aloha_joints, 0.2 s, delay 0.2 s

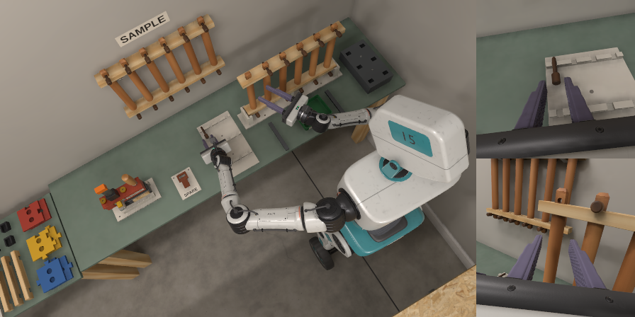R joints 49 1 -67 91 -27 -49 67, 608 169 292, 88 47 0, 47 -88 0, 48. L joints 66 62 -92 75 48 -19 45, 662 460 44, 76 1 -64, 1 -100 0, 32. Torso joints 387. Base. Camera -54 480 1631, 33 -6 -94, -48 -87 -12
[1.147, 1.083, -1.609, 1.306, 0.835, -0.329, 0.789, 0.25, 0.864, 0.017, -1.175, 1.591, -0.477, -0.863, 1.175, 0.38, 0.387, 0.000, 0.000, 0.000]

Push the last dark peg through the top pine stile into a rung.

[1.154, 1.043, -1.628, 1.246, 0.871, -0.308, 0.760, 0.25, 1.002, 0.010, -1.282, 1.479, -0.440, -0.853, 1.325, 0.38, 0.386, 0.000, 0.000, 0.000]
